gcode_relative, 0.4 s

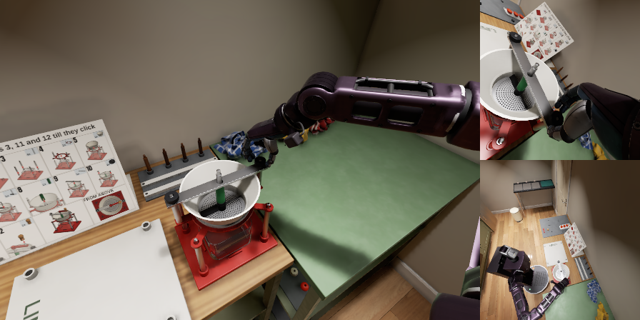R 496 -160 259, 0 -1 -100, 72 69 -1, 31, tips 12 17 104, 20 61 105, 5 61 105, -8 34 55, -18 33 50. Base. Head -14 41. Camera 132 -23 594, 73 -18 -66, -24 -97 0

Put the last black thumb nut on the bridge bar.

G91 G1 X1.0 Y-0.4 Z-0.6 A-0.1 B0.2 C45.5 S22.9
M100 (thumb) 1.3 4.7 1.1
M100 (index) 0.0 -3.9 1.0
M100 (middle) 0.0 -4.9 0.0
